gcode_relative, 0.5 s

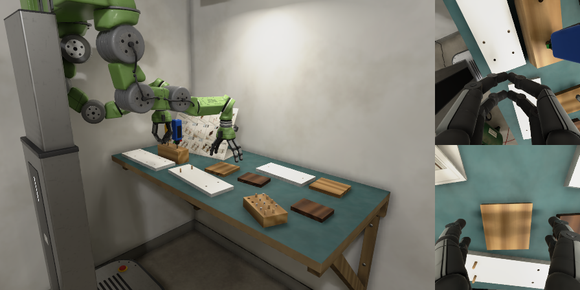R 594 -164 70, 2 0 -100, 11 -99 0, 126, tips 18 -79 144, 18 78 144, -18 78 144, -18 -78 144. L 384 65 143, 0 0 -100, 94 -35 0, 0, tips 18 6 146, 18 -7 146, -18 -7 146, -18 6 146. Base. Camera -337 -1069 503, 67 69 -28, 72 -69 0

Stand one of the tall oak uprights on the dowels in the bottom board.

T1 G91 G1 X-1.8 Y1.7 Z-4.5 A-0.2 B0.3 C-0.1 S126.1
